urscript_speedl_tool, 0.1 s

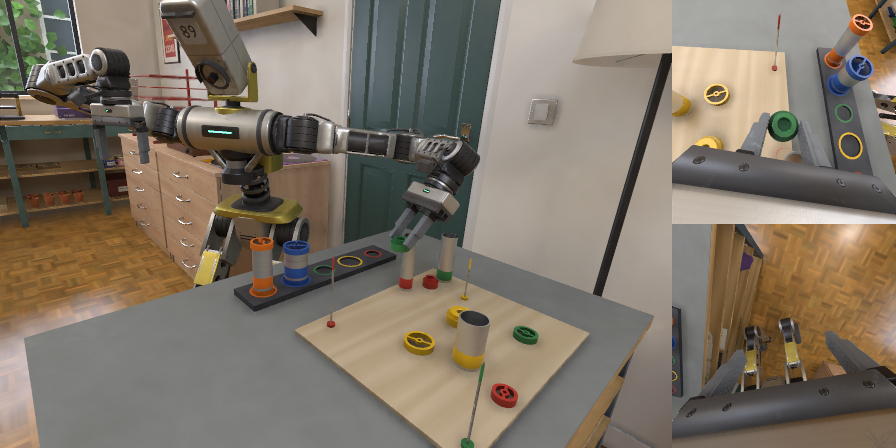R -507 163 923, 0 100 0, -95 0 30, 110. L 149 280 740, -57 77 -30, -46 0 89, 40. Base. Camera 427, 1 32 95, 100 -4 0

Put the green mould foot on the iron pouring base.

speedl(in_tool([0.000, 0.000, 0.000, 0.00, 0.00, 0.00]), a=5) # right
rq_move(0) # right
speedl(in_tool([0.065, 0.189, 0.099, -0.45, 0.07, 0.46]), a=5) # left
rq_move(185) # left
set_base([0.000, 0.000, 0.00])
